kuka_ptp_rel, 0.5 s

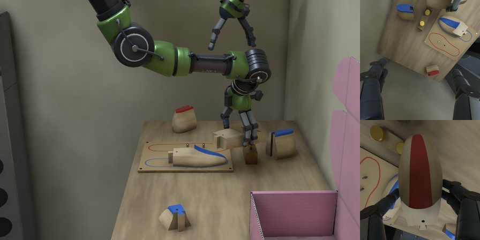R joints 8 21 61 37 -97 69, 571 -229 115, 0 -1 -100, 20 -98 1, 76, tips 0 -46 145, 12 49 146, -12 45 147. L joints -18 73 2 12 -114 19, 670 6 340, -1 0 -100, -100 0 1, 126, tips 0 75 145, 12 -74 147, -12 -74 147. Torso joints 816. Base. Camera -100 -1459 669, 35 87 -34, 93 -37 -2

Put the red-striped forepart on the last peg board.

R: PTP_REL {A1 -15.46, A2 -8.85, A3 11.35, A4 -0.84, A5 21.39, A6 30.66}
R: GRIP(60.6)
L: PTP_REL {A1 -0.01, A2 0.03, A3 -0.07, A4 0.00, A5 0.03, A6 0.01}
